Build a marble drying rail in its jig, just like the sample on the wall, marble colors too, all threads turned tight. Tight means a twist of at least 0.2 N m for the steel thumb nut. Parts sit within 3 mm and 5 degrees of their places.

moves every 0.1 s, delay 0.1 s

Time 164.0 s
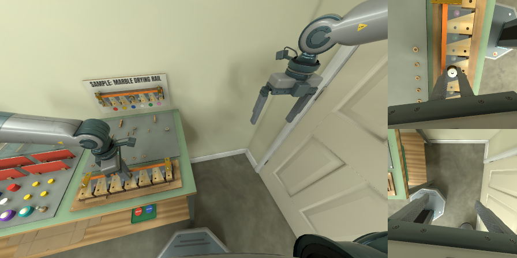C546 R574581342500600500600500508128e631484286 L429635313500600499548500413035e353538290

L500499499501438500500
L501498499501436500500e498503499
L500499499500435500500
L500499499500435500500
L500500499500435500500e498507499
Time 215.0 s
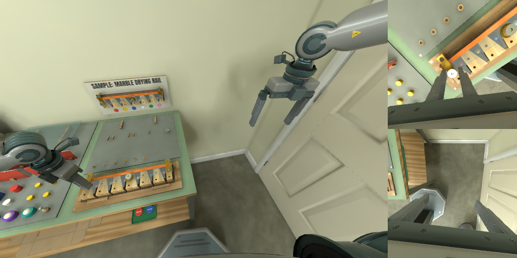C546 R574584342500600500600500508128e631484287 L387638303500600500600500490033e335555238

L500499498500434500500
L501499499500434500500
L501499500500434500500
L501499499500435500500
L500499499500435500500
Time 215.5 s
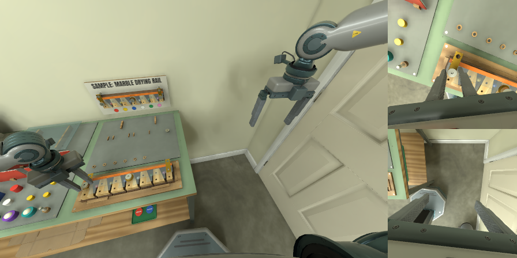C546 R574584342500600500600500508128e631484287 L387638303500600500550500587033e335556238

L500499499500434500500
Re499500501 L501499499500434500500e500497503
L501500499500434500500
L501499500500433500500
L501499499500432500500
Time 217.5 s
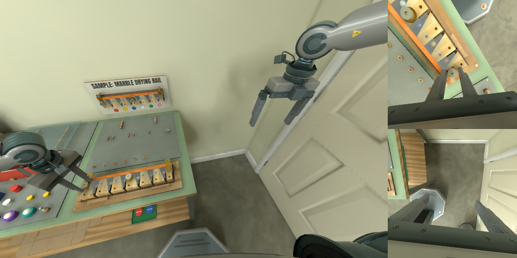C546 R574584342500600500600500508128e631484287 L387638303500600500476500403033e335556238

hold
L500499499500522500467
L501499499500544500500
L501500499500558500500
L501501499500561500500
L501501499500562500500
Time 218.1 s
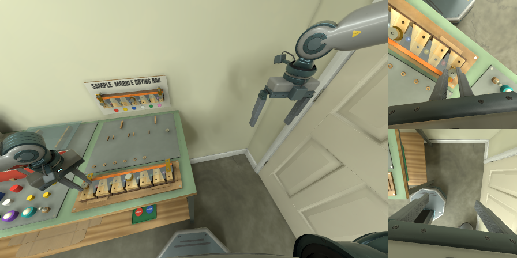C546 R574584342500600500600500508128e631484287 L387638303500600500423500436023e335556238

L500502499500562500500
L500502499500562500500
L500502499500562500500
L500502499500562500500
L500502499500561500500
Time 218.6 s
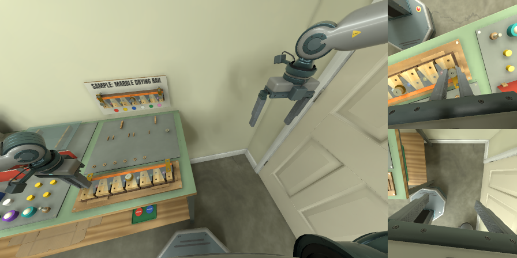C546 R574584342500600500600500508128e630484287 L387638303500600500402500519023e335556238

L500502499500561500500
L500502499500562500500
L501502499500562500500
L501502499500562500500
L501502499500562500500
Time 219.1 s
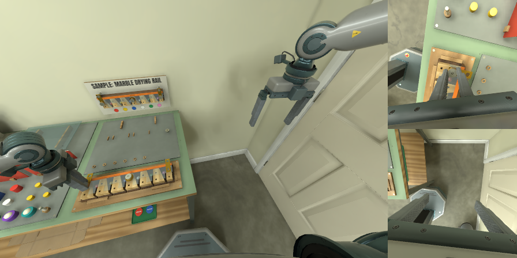C546 R574584342500600500600500508128e631484287 L387638303500600500470500595023e335556238

L501502499500562500500
L501502499500562500500e500498503
L501502499500559500500
L501502499500541500500
L501501499500521500500
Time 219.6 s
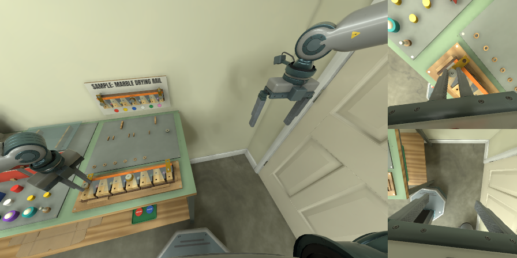C546 R574585342500600500600500508128e630484288 L387639303500600500551500586024e335557238

hold
hold
hold
L500501500500517500500
L500501500500531500500
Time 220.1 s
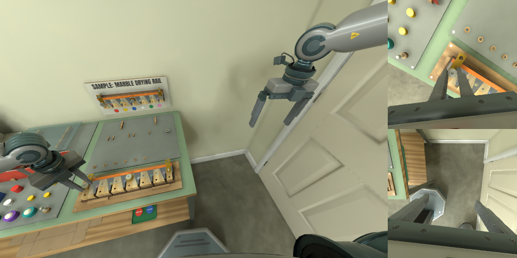C546 R574585342500600500600500508128e631484288 L387639303500600500564500577025e335557238

L501500500500528500500
L501500499
hold
hold
hold
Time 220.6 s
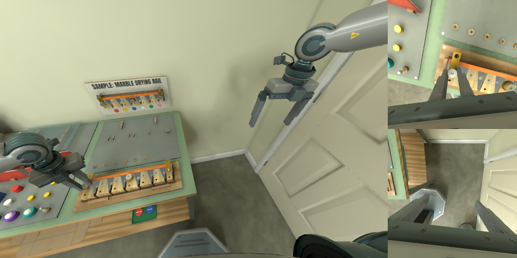C546 R574585342500600500600500508128e631484287 L387639303500600500580500559024e335557238

L501500499500517500500
L501500499500531500500
L501500499500528500500
hold
hold
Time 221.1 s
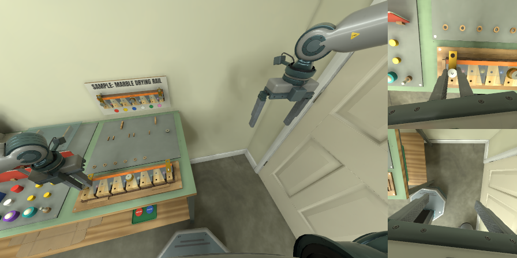C546 R574585342500600500600500508128e631484288 L387639303500600500593500536023e335557238

hold
hold
L501500500500502500515
hold
hold
L500499499
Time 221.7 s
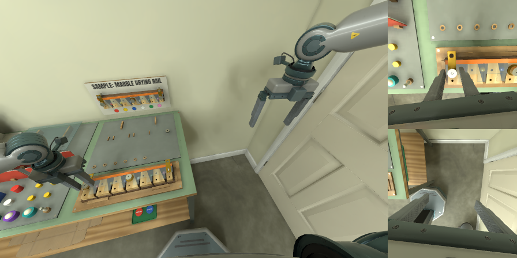C546 R574585342500600500600500508128e631484287 L387640304500600499594500533038e335557239

L500495499500500500500
L500490498500499500500
L505485504500493500500
L513483513500485500500
L523487527500474500500
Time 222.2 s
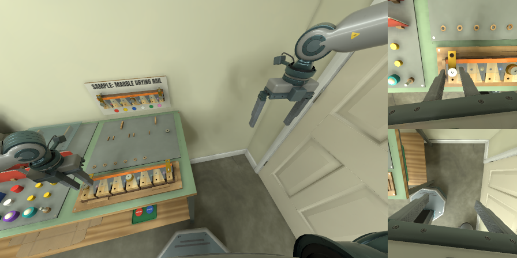C546 R574585342500600500600500508128e631484288 L388636304500600499593500538038e335557241

L534494541500463500500
L541501550500455500500
L544503553500451500500
L544503553500450500500e528521570
L544503553501450500500e532518567
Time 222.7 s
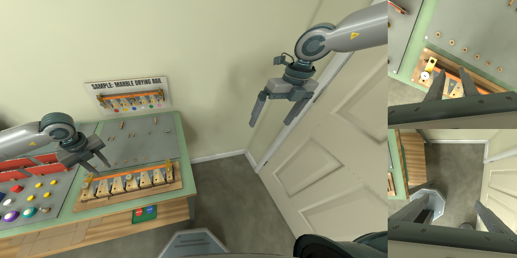C546 R574585342500600500600500508128e631484287 L406635327501600499545501589038e344567270

L545503553501450501500e535517564
L544504552501449501500e539518560
L544503553501449500500e542517556
L544504553501450500500e544515552
L544504554501450500500e547513550
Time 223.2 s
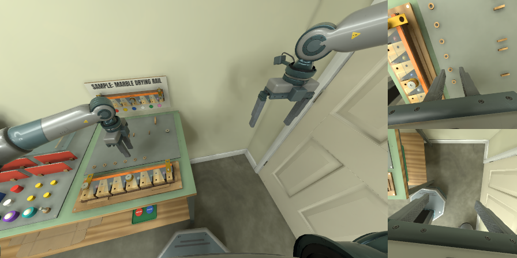C546 R574585342500600500600500508128e631484287 L426637352500600499467501594038e361575297

L543504553501450501500
L543504553501450501500
L543503553502450501500
L543503554502450500500
L543503554502450500500
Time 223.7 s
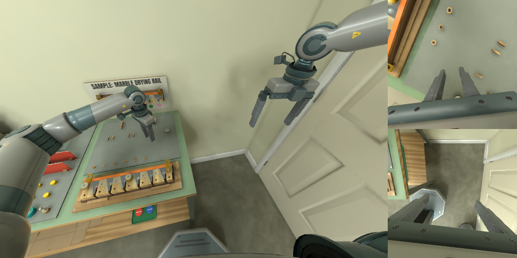C546 R574585342500600500600500508128e630484286 L444639374500600499413500550038e386579317

L538507548502454500500
L531513539501463501500
L519514526501475501500
L509509513
L501503504502495500500
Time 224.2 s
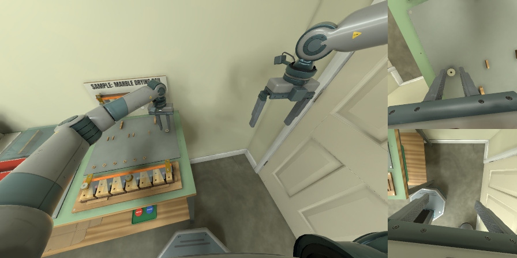C546 R574585341500600500600500508128e630484286 L459643392500600498400499493038e406580327

hold
L498500498
hold
Re498507500 L499504499e501507501
L499511500
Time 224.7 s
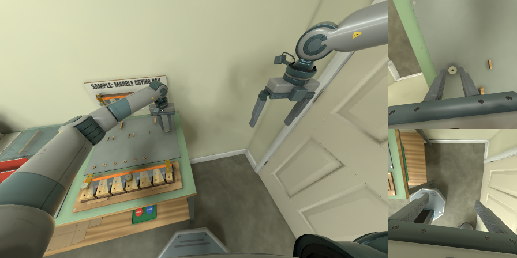C546 R574585341500600500600500508128e630484286 L459644393500600500400500490038e405581327

L499515499500501500500
L499512499
L499508499
hold
L500501499
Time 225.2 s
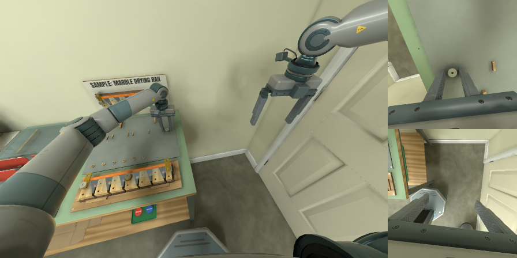C546 R574583341500600500600500508128e630483285 L459647393500600500400500491038e406582326

hold
hold
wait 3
L498499499
L497499499
hold
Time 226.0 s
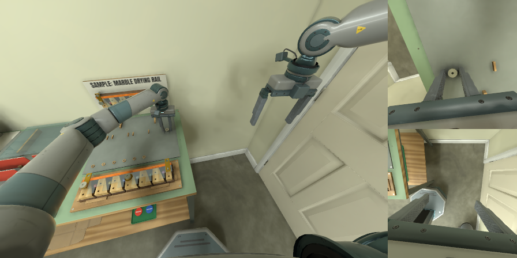C546 R574583341500600500600500508128e630483285 L459647393500600500400500491038e406582326

hold
hold
L500499499500500500462
hold
hold
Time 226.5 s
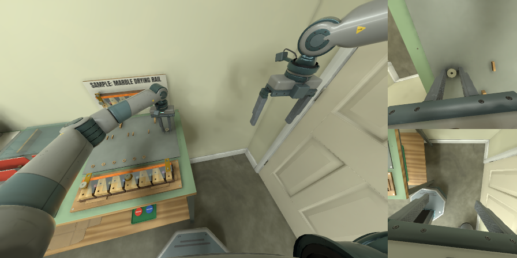C546 R574583341500600500600500508128e630483285 L458648393500600500400500491023e406582326

hold
L499497499
L499487499
L499477497501499500500
L501472487501494500500
L503474473500488500500
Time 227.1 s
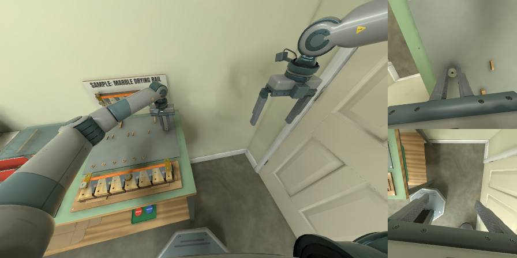C546 R574583341500600500600500508128e630483285 L459641392499600501401500489023e404580326

L506481457499480499500
L509486444499473499500e478506488
L511490436499469499500e476500488
L511491434499468500500e476489491
L511492433498468500500e481493492
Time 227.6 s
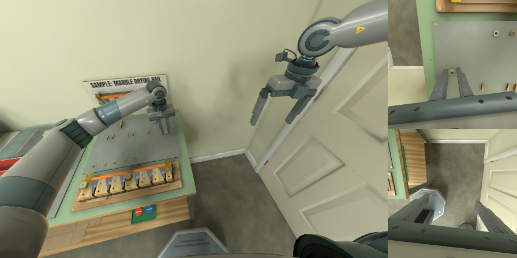C546 R574583342500600500600500508128e630483286 L462635371500600502411501455023e393580321

L511492433498468499500e484493493
L511492432498468499500e489494495
L512492432498468499500e492498496
L512492433498468500500e498501499
L512493435498469500500e500494502
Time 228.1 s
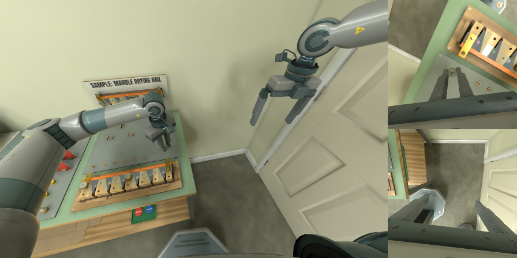C546 R574583342500600500600500508128e630484286 L468632342500600501444501417023e387578319

L509499445498473500500e501496502
L507506457498479500500e502502501
L504508474498488500500
hold
hold
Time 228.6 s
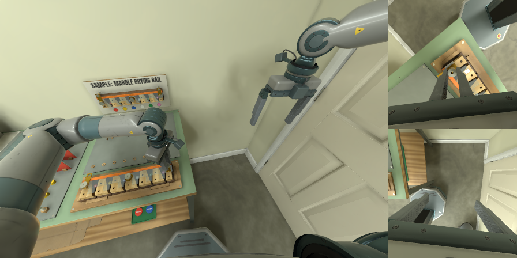C546 R574583342500600500600500508128e630484286 L471633322500600500474500403023e388578319

hold
hold
L499500499501500499500
L499502500
L498504500
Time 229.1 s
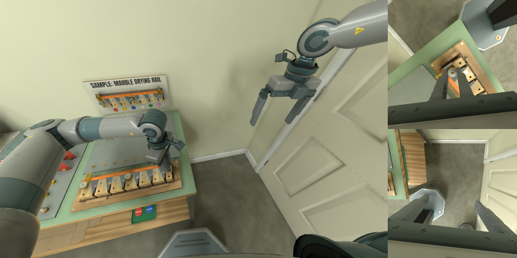C546 R574583342500600500600500508128e630484286 L471634322501600500474500403023e387578319

L499506500500499500500
L499507499
L499506499
L499504499
L499501499
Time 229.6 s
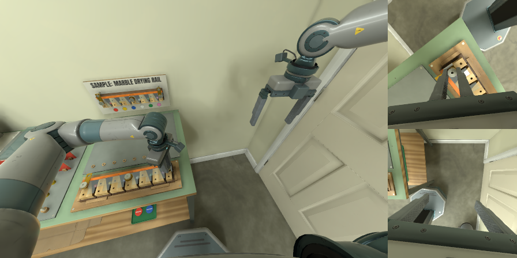C546 R574583342500600500600500508128e630484286 L471636322501600500475500403023e387580318

hold
hold
L499501499500523500500
L499501499501546500500
L499501499501562500500
L500501499501566500500e499488503
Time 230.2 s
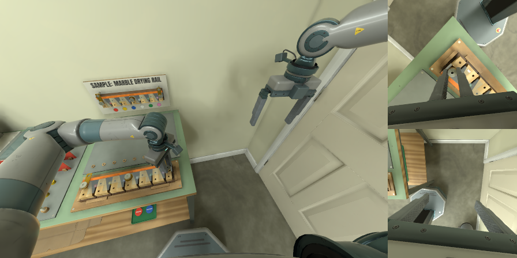C546 R574583342500600500600500508128e630484286 L471636322501600500444500417023e387578319

L500501499501567501500
L500501499501566500500
L500501499501566500500e500487503
L500501499501567500500
L500501499501567500500
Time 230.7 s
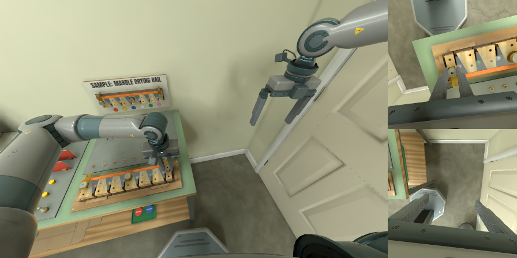C546 R574583342500600500600500508128e630484286 L472636323500600500400500507023e387572320

L500501499501567500500
L500501498500566500500
L500501498501566500500e500489502
L500501498501567500500
L500501498501567500500
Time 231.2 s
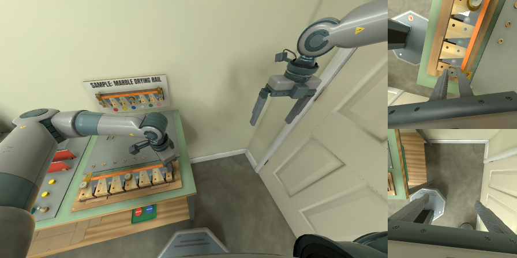C546 R574583342500600500600500508128e630483286 L472636322501600501456500590023e387567321

L499501498500567500500
L499501498500566500500e502488502
L499501498501566500500
L499501498501567500500
L499501498501567500500
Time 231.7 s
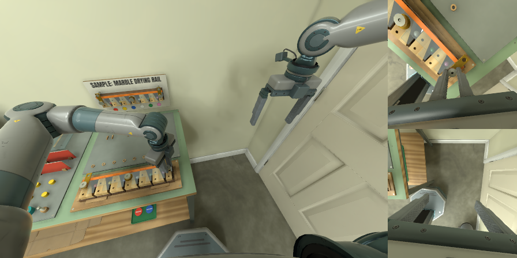C546 R574583342500600500600500508128e630483286 L472636322501600500556499583023e386562322

L499501498501567501500
L499501498501566500500e503488502
L499501498501566500500
L499501498501567500500
L499501498501567500500
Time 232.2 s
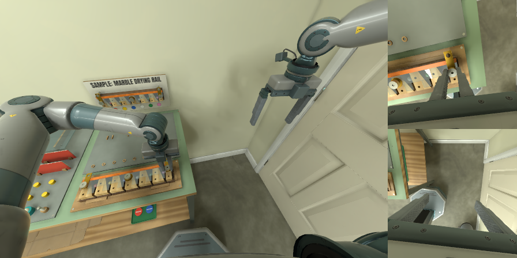C546 R574583342500600500600500508128e630483286 L471636322501600500600499493023e387557323

L499501499501567500500
L499501499500567501500
L499501499500567501500e504490503
Re499501503 L499501499501563500500
L499501499501543500500
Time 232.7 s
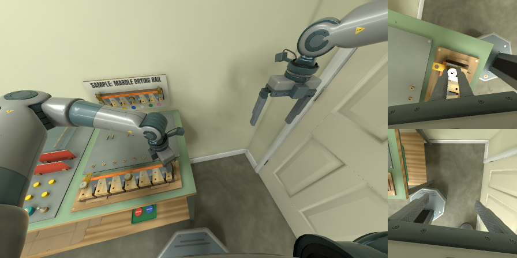C546 R574582342500600500600500508128e630483286 L471635322501600500535500406023e388552323

hold
L499501499500506500500
hold
hold
L500500499500477500510
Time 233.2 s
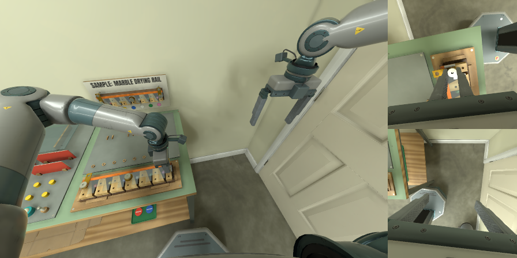C546 R574583342500600500600500508128e630484286 L471636322501600500517500401023e388552323

L500499499500454500500
L500498499500439500500
L500498499500436500500
L500498499500436500500e498508499
L500500498499436500500
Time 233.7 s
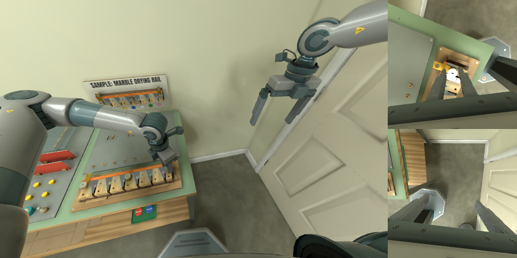C546 R574583342500600500600500508128e630484286 L472636322500600500586500449033e388556323

L499499499500436500500
L499500499500435499500e499508498
L499499499500435499500
L500499499500435499500
L500499499499436500500
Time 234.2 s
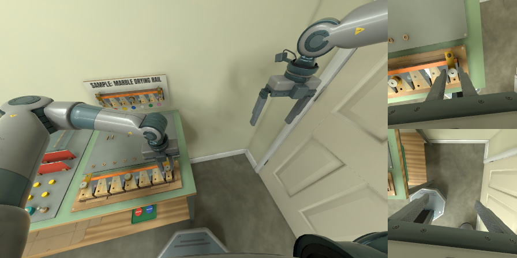C546 R574583342500600500600500508128e630484286 L471636322501600500593499538033e387560322

L500500499499436500500e500509499
L500500499500436500500
L499499499500436500500
L499499499500435500500
L499499499500435499500e499511497
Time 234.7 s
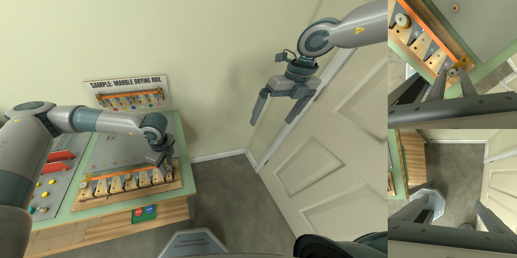C546 R574583342500600500600500508128e630484286 L471636322500600500516500599033e387565321

L499500499500435500500
L500500499500436500500
L500500499500436500500e500509499
L500499499500436500500
L499499499500435499500
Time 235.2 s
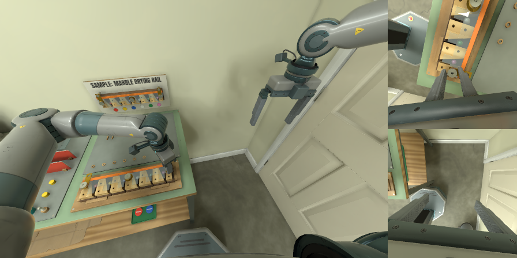C546 R574583342500600500600500508128e630484286 L471636322500600500424500565033e387569321

L499500499500435500500
L499499499500436500500e500510498
L500500499500436500500
L500499499500436500500
L500500499500435500500
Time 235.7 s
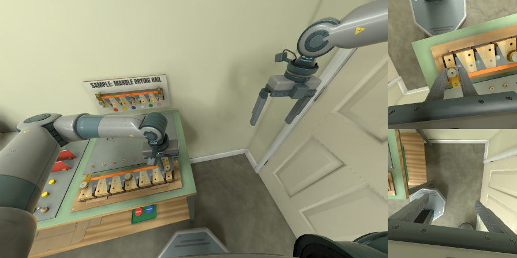C546 R574583342500600500600500508128e630484286 L471636322500600501405501468033e387575320

L499499499499435500500e501510498
L499499499500439500500
L499499499500459500500
L500500498500480500500
hold
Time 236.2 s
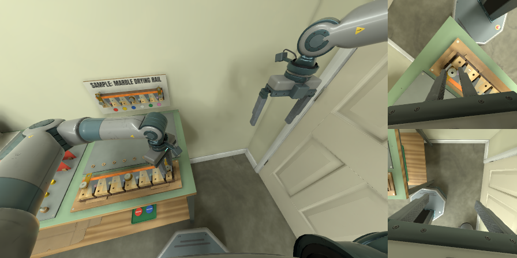C546 R574583342500600500600500508128e630484286 L471636322500600500462500407033e387578319

hold
L499499499
L499499499500504500467
L499499499500523500500
L500499499500545500500
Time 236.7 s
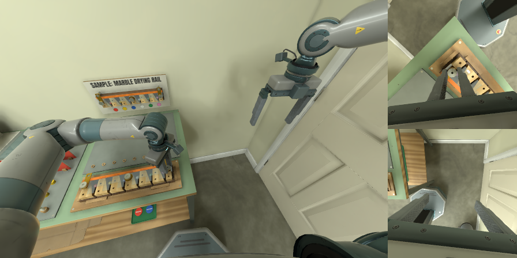C546 R574583342500600500600500508128e630484286 L471636322500600500450500414023e387578319

L500500499501559500500e497489502
L500501499501564500500
L500501499501565500500
L499502499500565500500
L499502499500564500500e499488502
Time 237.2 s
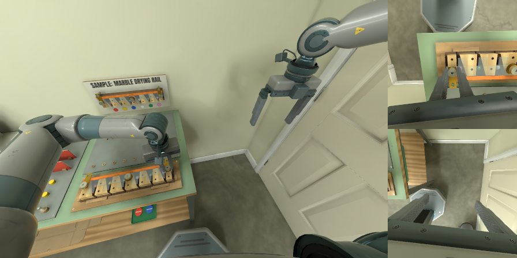C546 R574583342500600500600500508128e630484286 L472636322500600500400500497023e387573320

L499502499501564500500
L499502499501565500500
L499502499501565500500
L499502499500565500500
L499502499500565500500e500488502
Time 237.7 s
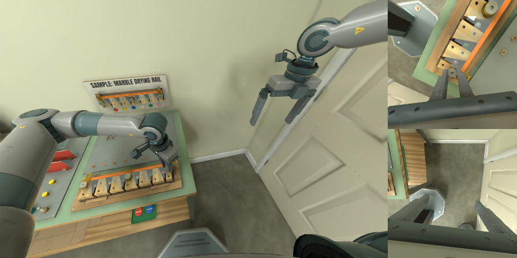C546 R574583342500600500600500508128e630484286 L472636322501600500446500584023e386568321

L499502499501564500500
L499502499501564500500
L499502499501565500500
L499502499501565500500
L499502499501565500500e502489502
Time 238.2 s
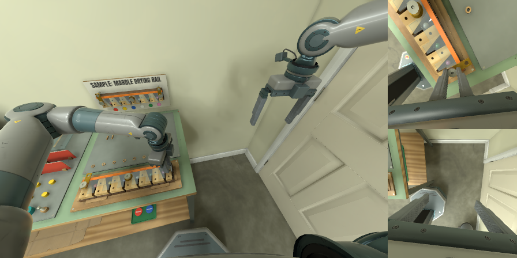C546 R574583342500600500600500508128e630484286 L472636322501600500534500594023e386563322

L499502499501565500500
L499502499501565500500
L499502500501564500500
L499502500501564500500
L499502500501565500500e503490502
